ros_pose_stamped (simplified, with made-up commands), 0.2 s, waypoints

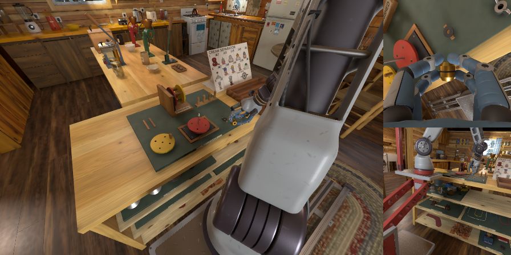R 604 -347 916, 44 22 -87, -51 -74 -44, 5, tips 18 -13 143, 18 8 143, -18 20 146, -18 -21 146. Base. Head -34 44. Camera 279 144 1385, 59 -40 -70, -56 -83 0
pose: {position: {x: 0.6043, y: -0.3471, z: 0.9165}, orientation: {x: -0.915, y: 0.316, z: -0.176, w: 0.180}}
gripper: {position: 0.0048}
thumb: {thumb_x: 0.0184, thumb_y: -0.0127, thumb_z: 0.1433}
index: {index_x: 0.0184, index_y: 0.0081, index_z: 0.1425}
middle: {middle_x: -0.0184, middle_y: 0.0204, middle_z: 0.1463}
ring: {ring_x: -0.0184, ring_y: -0.0206, ring_z: 0.1461}
base: {forward: 0.0000, left: 0.0000, turn_left: 0.000}
head: {pan: -0.598, tilt: 0.775}

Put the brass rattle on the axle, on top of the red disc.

pose: {position: {x: 0.6270, y: -0.3197, z: 0.9323}, orientation: {x: -0.897, y: 0.371, z: -0.060, w: 0.232}}
gripper: {position: 0.0023}
thumb: {thumb_x: 0.0184, thumb_y: -0.0116, thumb_z: 0.1433}
index: {index_x: 0.0184, index_y: 0.0066, index_z: 0.1423}
middle: {middle_x: -0.0184, middle_y: 0.0063, middle_z: 0.1412}
ring: {ring_x: -0.0184, ring_y: -0.0067, ring_z: 0.1411}
base: {forward: 0.0000, left: 0.0002, turn_left: 0.000}
head: {pan: -0.596, tilt: 0.775}
